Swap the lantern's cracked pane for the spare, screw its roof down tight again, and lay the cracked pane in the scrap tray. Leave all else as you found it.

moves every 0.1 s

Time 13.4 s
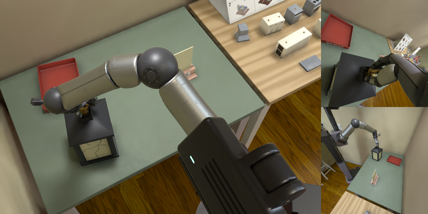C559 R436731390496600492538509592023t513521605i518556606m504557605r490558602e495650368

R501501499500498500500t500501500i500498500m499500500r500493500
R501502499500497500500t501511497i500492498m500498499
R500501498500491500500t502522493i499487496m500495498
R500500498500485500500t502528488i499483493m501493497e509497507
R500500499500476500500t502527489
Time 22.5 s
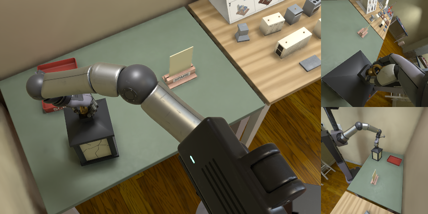C559 R436732391492600497593508536021t513523604i518556605m503556605r490551602e484658363

R500500499500456500500t501517495i500491498m500494498
R500499499500443500500t500510497i500494498m500495498
R500499499500436500500e529473506
R500499499500431500500i499495499
R500499498500430500500t499512497e539480518
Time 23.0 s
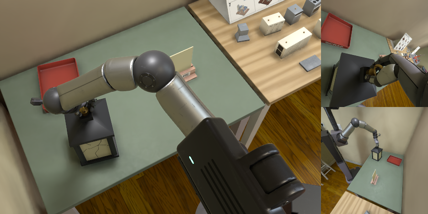C559 R436732391498600492529509595019t515523604i518554605m503555605r490551602e494648365

R501499498500429500500t498513496i499495499
R501499497500429500500t498515495i500494498m501495498e545493529
R502500498500429500500t497515495
R502500498500430500500e548513540
R502499499500434501500t497514496m500494498
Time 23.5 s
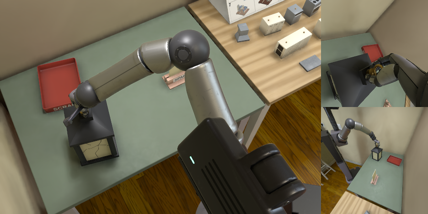C559 R436732389507600494429509570018t515525604i518554605m503556605r490551602e513646377

R502500499500438501500e542537544
R501500499500440500500e539559548
R501500499500441500500t496513496m501493498e531572545
R502500501500441500500
R502500501500440500500
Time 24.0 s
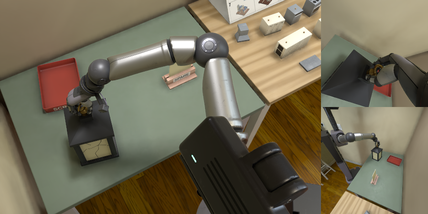C559 R437732389508600502401509487018t514525604i518554604m503556605r490551602e528669396

R501500501500439500500
R501500501500436500500
R501500501500433500500
R500499501500434500500
R499499500499440499500
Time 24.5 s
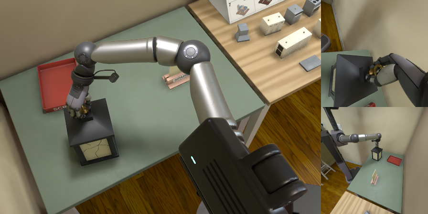C559 R437732390503600509455510411018t514525604i518554604m504556605r490551602e517675395

R499498499499452499500
R499498499499465499500
R499498498500480500500
hold
hold
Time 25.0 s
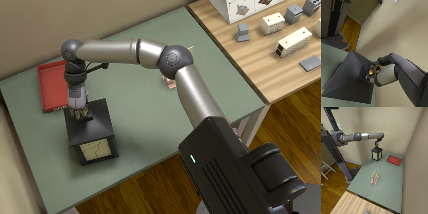C559 R437732390499600509494509401018t514525604i518554604m504556605r490551602e506675391

R498498498
R498498498500500499500
hold
Rt496513496m500492497
Rt496510497i500495499m500493498
R498498498501502499500t499504499i500498500m500497499
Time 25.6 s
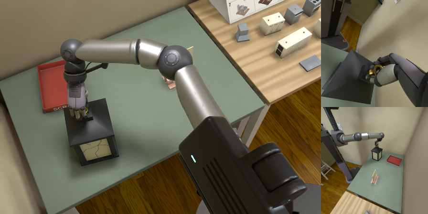C559 R437732390500600508494508401018t514525604i518554605m503556605r490551602e506675391

R498498498501504499500t500499500i500501500m500501500r500501500
R498497498500510500500t500498500i500502500m500502500r500502500
R499497498500518500500t500497500i500503500m500503500r500504500e514502507
R500497498500530500500t500497500i500504500m500504500r500505500
R500497498500541500500t499491500i499509500m500508500r500513500
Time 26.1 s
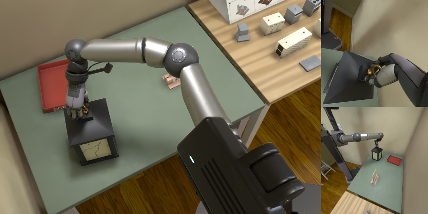C559 R437731390502600509469509405028t514520604i518559605m503560606r490556603e510675393

R500497498500553500500r500510500
R500498498500561500500t499495500i499504500r500508500
R499498498499563500500i500501500m500501500e538499508
R499498498499563501500
R498499498499561501500
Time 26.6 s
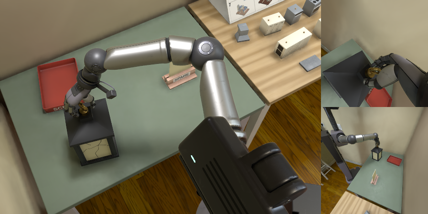C559 R437731390508600505410510458040t513513604i518565605m503566606r490566603e526674397

R498499498499560501500
R499499499500559501500e497464486
R499498500500560501500
R500499501500562501500
R500499501500564501500e467464471
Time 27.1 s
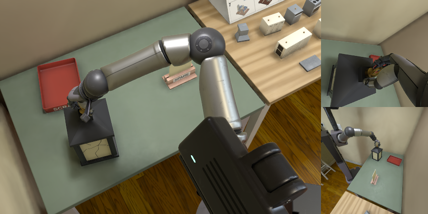C559 R437730390508600495416509554040t513513604i518565605m503566606r490566603e524658390

R500499501500566501500
R499499500500567501500e457481469
R499499500500568501500
R500499500500568501500e455497472
R501499499500567501500
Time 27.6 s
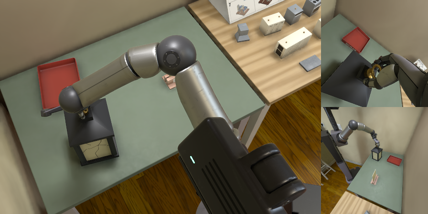C559 R436730390500600491493509599040t513513604i518565605m503566606r490566603e506650377

R501499499500567500500e460511479
R501499498500565500500
R501499498500560500500
R501499498500552500500e477518492
R502499498500540500500
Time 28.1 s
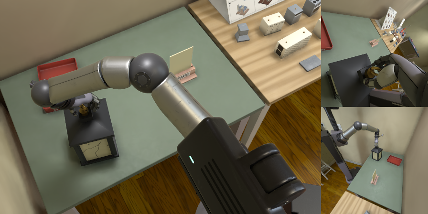C559 R436730390492600495581509558040t513513604i518565605m503566606r490566603e491656369

R502499499500528500500
R501499499501515500500
hold
hold
R501499499500500500500
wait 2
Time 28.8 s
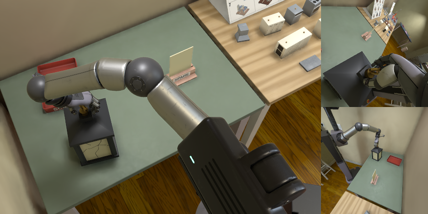C559 R436730390492600497590509542040t513513604i518565605m503566606r490566603e488659369

R501501499t500502500i500499500m500498500r500498500
R501502499t500505500i500495500m500494500r500494500
R501502499t500505500
Rt500505500i500496500m500494500r500494499
R501500499500499500500t500504500i500496500m500494500r500494499
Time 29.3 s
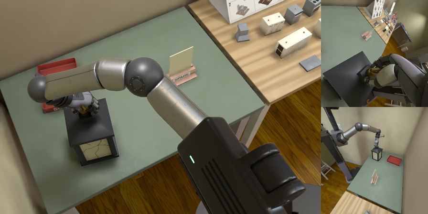C559 R436731391492600497590509542028t513519604i518560605m503559606r490559602e488659369

Rt500504500i500496500m500494500r500494500
Rt500504500i500496500m500494499
R500500498500498500500t500502500i500496500m500499499r500495500
R500500498500491500500t500499500i500496500r500495500
R500501499500482500500t500504499i500499500m500498499
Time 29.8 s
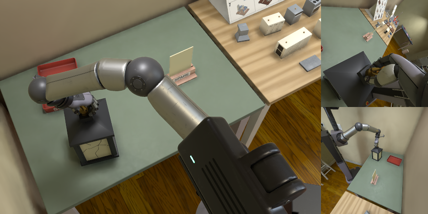C559 R437732391492600496587509548023t513520605i518556606m503556605r490551602e488659369

R500500499500469501500t500510498i500496499m500495499e512489505
R499500499500457501500t500513497i499494498
R500499499500445500500m501495499e526484512
R500499499500437500500t499511497i500494498m501494498r500499500
R500499498500433500500t499512496e538487521
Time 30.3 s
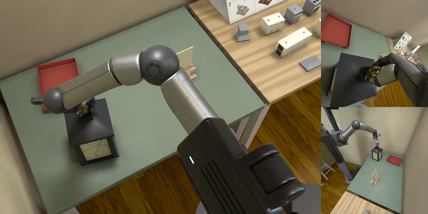C559 R436732390497600491531509595019t515523604i518554605m503554605r490550602e496652372

R500499498500432500500t498514496i500494498m500494498
R501499498500432500500t498516495i499493498e545500529
R501499498500431500500m501493497
R502499498500431500500e548518534
R502499498500432501500
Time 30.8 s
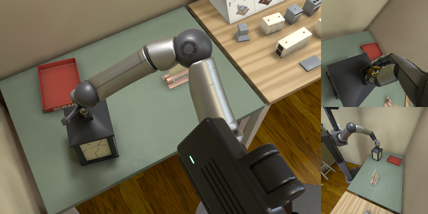C559 R436732390506600493433510574018t515524604i517554605m503555605r490549602e516653384

R502500498500434501500e539535532
R502500498500437501500e532543529
R502499499500440501500e522547525
R502500500500442500500
R502500500500442500500
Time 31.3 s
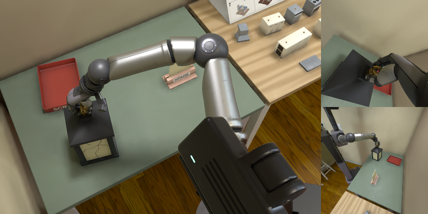C559 R437732389509600501401509490018t514524604i517555605m503555605r490549602e528669396

R502500500500440500500
R502499500500438500500
R502499500499435500500
R501499500499432500500t497514496m500491497
R501500500499431500500
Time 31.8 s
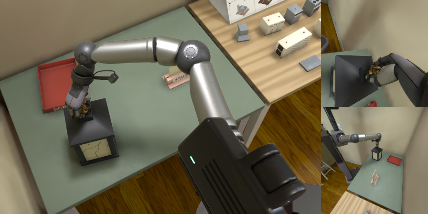C559 R437732390505600508444509418018t514525604i517555605m503555605r490549602e517675395

R501499500499430500500
R501499500499431500500
R500499500500432500500
R500499499500437500500
R500498499500444499500
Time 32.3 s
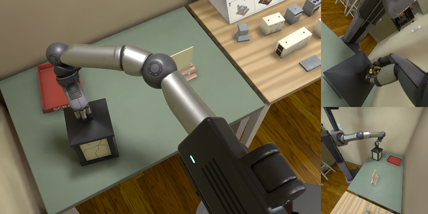C559 R437732391494600507549509413018t513524604i517555605m503555605r490549602e496676386

R500497499500456499500e477505484
R500497498501469499500
R500497498501482499500
hold
hold
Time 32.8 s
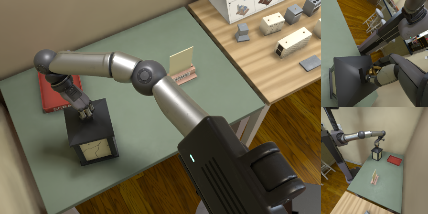C559 R437732391493600505577508437018t513524604i517555605m503555606r490549602e490677381

R501497498500500500500
hold
hold
R500498497500502500500t498510497i500495499m501493498
R500498497501505500500t499503499i500498499m500498499
R501497497501511500500t500499500i500501500m500501500r500501500
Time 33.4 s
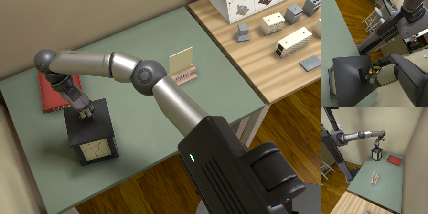C559 R437732391494600505575508434020t513523604i518555605m503556606r490549602e490677381

R501496498500519500500t500498500i500502500m500502500r500503500
R500496498500532500500t500497500i500504500m500503500r500504500
R501497499500545500500t500496500i500504500m500505500r500506500
R501498499501557500500t500491500i500510500m500509500r500512500
R501499498500565500500t499493500i500507500
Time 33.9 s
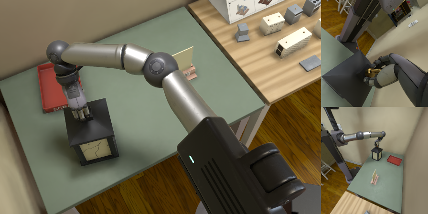C559 R437731390498600509524509403036t513515605i518564605m503564606r490560602e497676387

R501499498500570500500m501504499r500509500
R500499497499571500500e556499524
R500499497499571500500
R499499498499571501500
R499499498500568501500
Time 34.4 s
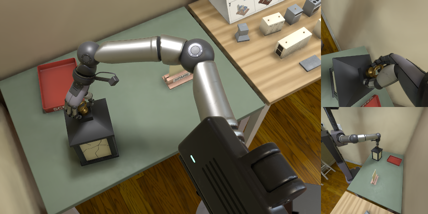C559 R437731390507600507426510434041t513513605i518566605m504566605r490566602e520675396

R498498497500565501500e532495504
R498498497499562501500
R498498498499561501500
R498499500499560501500e496465486
R499499500500561500500
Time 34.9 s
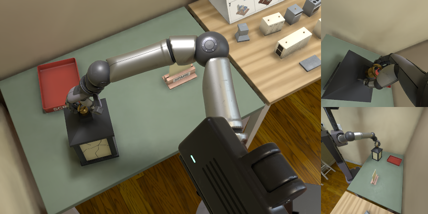C559 R437731390509600498403509521041t513513605i518566605m504566605r490566602e528667395

R499499500500562500500e475460476
R500499501500566500500
R499499501500569501500
R499499501501571501500e454479467
R499499500501572501500
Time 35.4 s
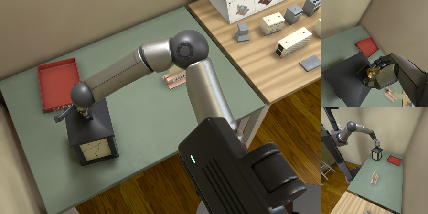C559 R436731390503600491467510594041t513513605i518566605m504566605r490566602e513651382

R501499500501572500500e453499471
R501499499501571500500
R502499498500571500500e459514479
R502499498500570500500
R502499498500565500500
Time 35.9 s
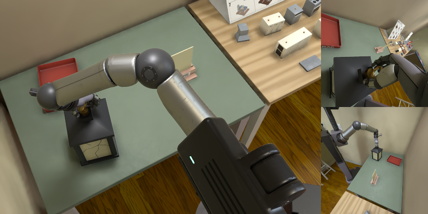C559 R436731391494600493568509573041t513513605i518566605m504566605r490566602e494654371

R501499498500558500500e476522494
R501499498500545500500
R501499498500532500500
R501499499500518500500
hold
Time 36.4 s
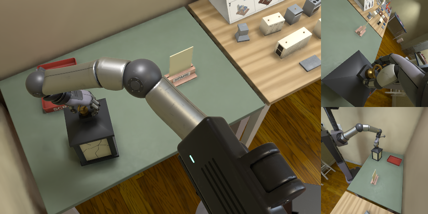C559 R436731391491600497596509525041t513513605i518566605m504566605r490566602e487661369

hold
hold
R501499499
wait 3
R501498499
hold
hold
R501499499
hold
R501500499t500506500i500495500m500495500r500495500
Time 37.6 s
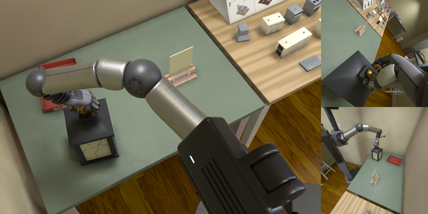C559 R437730391491600497596509525041t513513605i518566605m504566605r490566602e487661369

R501501499
R501502499t500505500r500495500
Rt500505500i500496500m500496500r500495500
Rt500504500i500496500m500496500r500495500
R501499499500499500500t500504500i500496500m500496500r500495500
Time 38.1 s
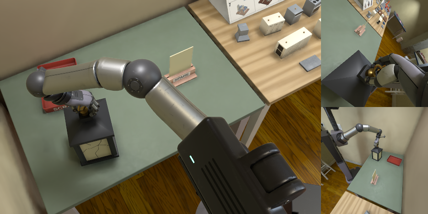C559 R437731391491600497596509525028t513519605i518560605m504560605r490559602e486661369

Rt500499499i500496500m500496500r500495500
R501500499i500496500m500496500r500494500
R501500499501495500500t500499500i500496500m500496500r500494500
R501501499501487500500i500496500m499500500r500494500
R500500498500475500500i500496500m500501500r500494500
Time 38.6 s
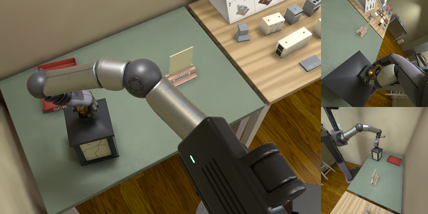C559 R437732391492600497595509531023t513518605i518554605m503554605r490549602e487661369

R499500499500462500500t500506499i500498499m500498499r500500499
R499499499500449500500t501513497i500495498m500496499r500502500
R499499499500439500500t501513497i500493498e526478507
R500499498500433500500t500513497i499493498m500495499r500501500
R501499497500430500500t498513496m501495498e538484520
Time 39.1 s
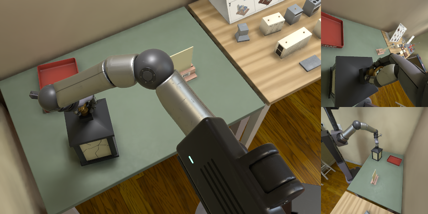C559 R436732391496600492546509588018t515522604i518552605m503554605r490549602e495652371

R501499497500429500500t498513496i499493497m501495498
R502499497500429500500e546497529
R502499497500429500500t497513496
R503499497500429500500e550516536
R503499498500431500500
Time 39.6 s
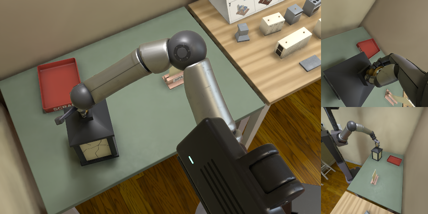C559 R436732390506600493444509582018t515523604i517553604m503554605r490549602e514651382

R503499498500435500500e541533534
R503499499500438500500t496512497i500491498m500494498e534543532
R503499499500440500500
R503499500499441500500
R503499501499440500500
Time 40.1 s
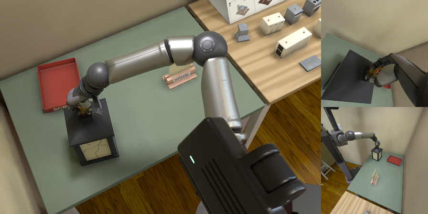C559 R436732389510600500401509510018t514523604i518553605m503555605r490549602e527667395

R503499501499439500500
R503499502499437500500
R502499502499434500500t496511496m501493497
R502499502499431499500
R501499502498429499500
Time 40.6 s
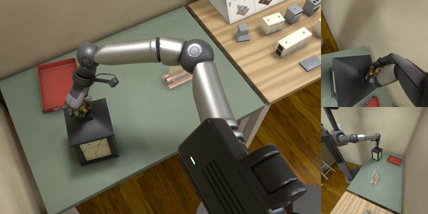C559 R437732390506599508435510425018t514524604i518553605m503555605r490549602e518674395

R501499501498431499500
R500499501498436500500
R500498500499446500500
R500497500500459499500
R499497500500473499500
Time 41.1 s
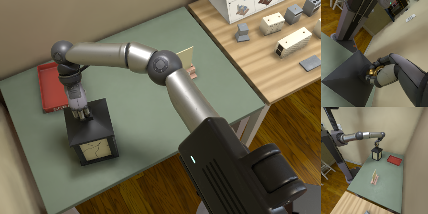C559 R437732390497600509530509405018t513523604i518553605m504555605r490549602e498676387

hold
R499497499500495500500
hold
hold
R499497499500502500500t498509498i499493498e502504502
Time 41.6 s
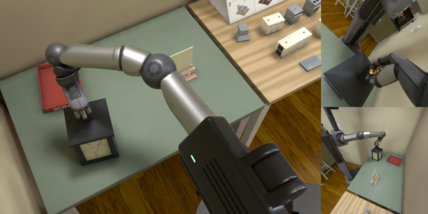C559 R437732390497600508541509409018t513523604i518553605m504555605r490549602e495676385

R499497499500506500500t499503499i500497499m500497499e504503503
R499497499500512500500t500499500i500501500m500501500r500501500
R499497498500520500500t500498500i500502500m500502500r500502500
R499497498500533500500t500497500i500503500m500503500r500504500
R500497498500546500500t500496500i500503500m500504500r500505500
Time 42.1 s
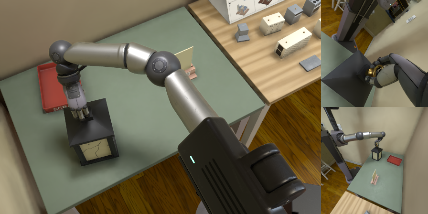C559 R437731390498600509526509404023t512521604i518556606m504558605r490551602e500676388

R500498499500558500500t500491500i499510500m500508500r500512500
R500498499500565501500t500493501i499510500m500506500
R500499498500569501500i500506500r500510500e553500519
R500499498500570501500
R499499497499568501500
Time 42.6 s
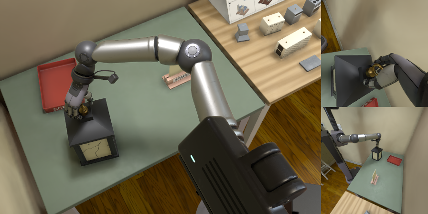C559 R437731391507599508432511428041t512513605i518566606m503565605r489565602e520674396

R498498497499565501500
R498498497499563501500e518483497
R498498499500561501500
R499499500500561501500
R499499500500561501500e483457477
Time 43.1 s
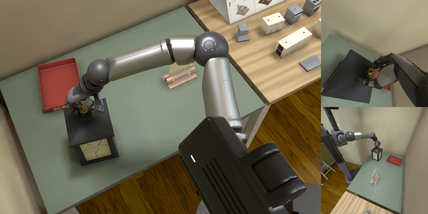C559 R437731390510599499402510515041t512513605i518566606m503565605r489566602e527665394

R499499500500562501500
R499499501501566501500e465466470
R499499501501569501500
R499498501501571501500
R500499500501571501500e453491468
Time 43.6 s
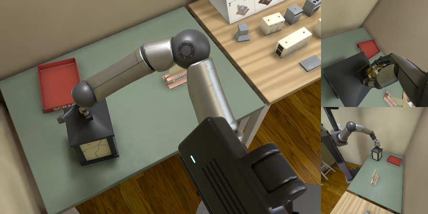C559 R437731391505600492459509591041t512513605i518566606m503565605r489566602e512650380

R501499499501571501500
R501500499501571501500e457509476
R501499499501571501500
R501499498500570500500e464522485
R502499498500565500500
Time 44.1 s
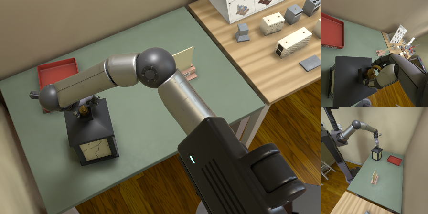C559 R436731391495600494562508578041t512513605i518566606m503565605r489566602e493654370

R502499498500558500500
R502499498501545500500
R501499498501533500500
R501499498500518500500
R501499499500508500500
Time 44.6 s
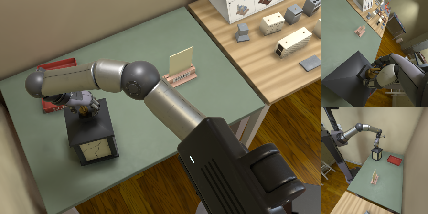C559 R437731391492600498597508524041t512513605i518566606m503565605r489566602e486661368

hold
hold
hold
Rt500506500i500495500m500495500r500496500
Ri500494500r500495500
Rt500506500i500494500m500495500r500495500e499498497
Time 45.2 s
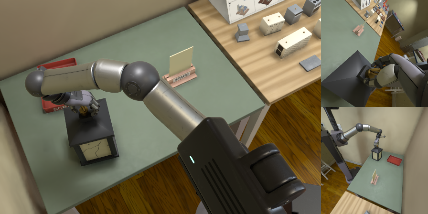C559 R437731391492600499597508522033t512516605i518562606m503562606r490563602e485661368

Rt500505500i500493500m500494500r500495500
Rt500505500i500493500m500495500r500495500
Rt500505500i500493500m500494500r500495500
Rt500500499i500493500m500494500r500495500
Rt500504499i499496499m500499499r500492500
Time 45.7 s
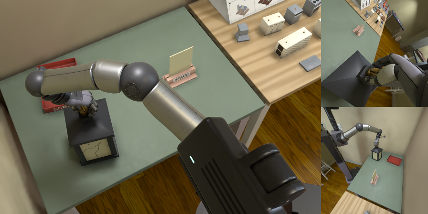C559 R437731391492600499597508522022t512520605i518554606m503555606r490555602e485661367

Rt501512497i499494497m500498498
Rt502519495i499492497m500497498
Rt502517495
Rt501512497i499493498
Re499498497
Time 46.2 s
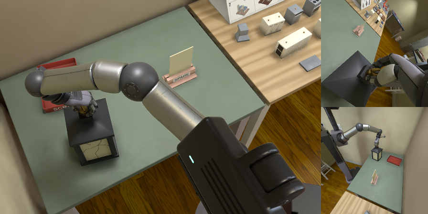C559 R436731391492600499597508522020t512523604i518554606m503556605r490549602e485661367

R501499498500499501500
R501499498t501513497i500492498
hold
R501500498500498500500t501514496i500491497m500495498
R501500498500491500500i499492497
